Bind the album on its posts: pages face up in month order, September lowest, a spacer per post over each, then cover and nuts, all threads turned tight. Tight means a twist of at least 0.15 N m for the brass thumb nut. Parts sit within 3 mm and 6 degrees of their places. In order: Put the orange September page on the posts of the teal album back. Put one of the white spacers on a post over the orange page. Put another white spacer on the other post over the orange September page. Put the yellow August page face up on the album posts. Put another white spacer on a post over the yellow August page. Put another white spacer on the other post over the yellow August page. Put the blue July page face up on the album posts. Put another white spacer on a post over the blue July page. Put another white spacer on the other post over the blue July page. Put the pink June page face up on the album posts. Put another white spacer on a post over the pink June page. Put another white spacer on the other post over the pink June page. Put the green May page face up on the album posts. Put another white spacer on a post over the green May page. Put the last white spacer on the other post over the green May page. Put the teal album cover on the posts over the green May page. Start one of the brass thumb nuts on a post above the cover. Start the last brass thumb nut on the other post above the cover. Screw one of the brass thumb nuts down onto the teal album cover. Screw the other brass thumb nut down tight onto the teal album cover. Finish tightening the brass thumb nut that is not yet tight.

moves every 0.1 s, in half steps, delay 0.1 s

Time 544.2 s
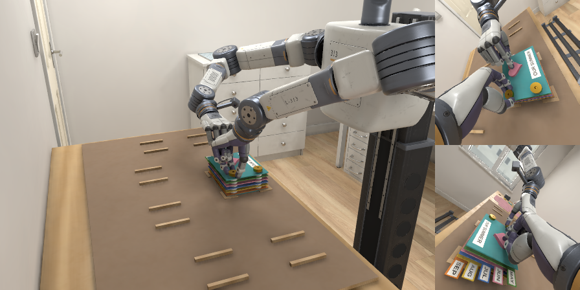C523 R504611495517586452529449419000t521544581i517550625m506543575r490540566l478539560e507567614 L508612473500600501550501413017t515469623i523437624m505437624r490457556l478458551e572534398

L497500500501544502500
L499500498501536502500
L498500501500520500500
hold
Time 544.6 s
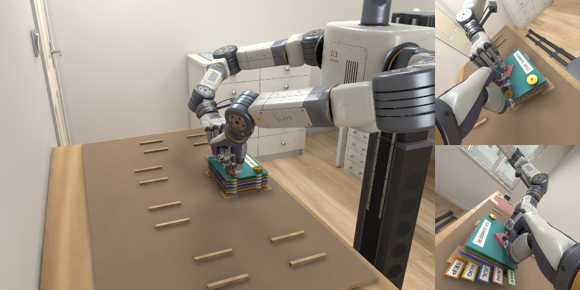C523 R504611495517586452529449419000t521544581i517550625m506543575r490540566l478539560e507567614 L508611473499600501528501404017t515469623i523437624m505437624r490457556l478458551e571544397

L498500501
hold
Ri499503500 L498500501500514500500
L498500501500540500500
